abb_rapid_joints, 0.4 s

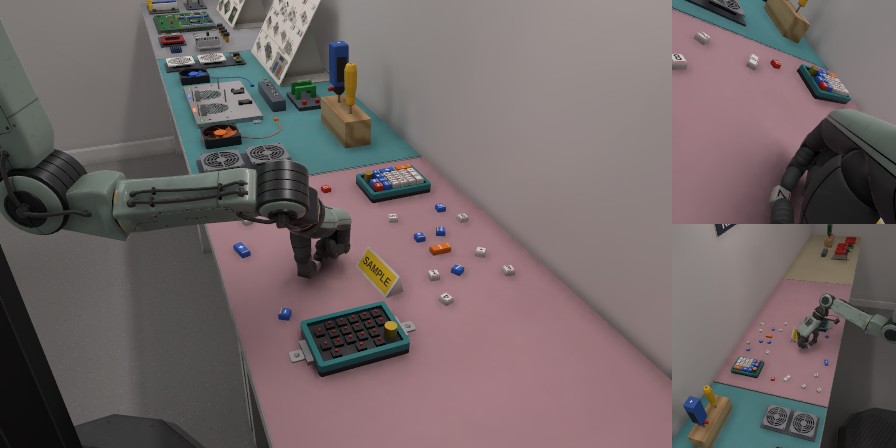R joints -4 3 96 36 -84 -68, 503 156 3, 1 3 -100, 31 95 3, 3, tips 22 39 129, 24 71 131, 8 52 86, -13 48 76. Torso joints 764. Base. Camera 647 -620 603, -12 83 -54, 99 14 0
MoveAbsJ [-3.8,3.2,95.5,35.8,-83.9,-67.5], vmax, fine, tool0;
g_MoveTo 2.8;
Set_thumb [22.2,39.2,128.6];
Set_index [24.2,70.6,130.5];
Set_middle [8.0,51.6,86.4];
Set_ring [-13.4,48.0,76.1];
Set_torso [763.9];
Set_base [0.0,0.0,0.0];

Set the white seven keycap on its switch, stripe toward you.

MoveAbsJ [-3.4,1.8,102.2,33.7,-84.5,-59.3], vmax, fine, tool0;
g_MoveTo 0.0;
Set_thumb [23.1,45.5,126.0];
Set_index [25.2,64.5,128.5];
Set_middle [8.1,52.0,79.8];
Set_ring [-13.4,48.8,71.2];
Set_base [0.2,0.0,0.0];
